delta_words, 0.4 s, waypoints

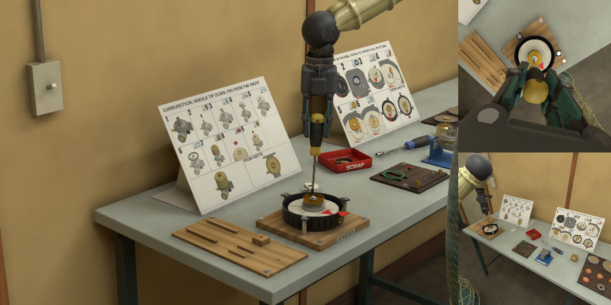R 201 551 1713, -1 100 0, 99 1 -11, 31. Camera 809, 0 34 94, 100 1 0

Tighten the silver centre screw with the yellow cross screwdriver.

R away 2 ccw 50 close 31
